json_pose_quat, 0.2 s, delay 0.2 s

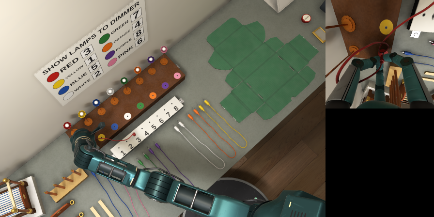R 747 -17 865, 17 3 -98, -62 78 -9, 4, tips 0 -7 151, 16 9 152, -5 3 152. Base. Camera 352 89 2211, 13 -27 -96, -91 -41 0
{"arm": {"position": [0.747, -0.017, 0.865], "rotation": [0.087, -0.334, 0.938, -0.015], "gripper": 0.004, "thumb": [0.000, -0.007, 0.151], "index": [0.016, 0.009, 0.152], "middle": [-0.005, 0.003, 0.152]}, "base": [0.000, 0.000, 0.000]}

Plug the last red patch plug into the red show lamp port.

{"arm": {"position": [0.748, -0.015, 0.861], "gripper": 0.019, "thumb": [0.000, 0.015, 0.137], "index": [-0.011, -0.007, 0.133], "middle": [0.022, -0.013, 0.129]}}
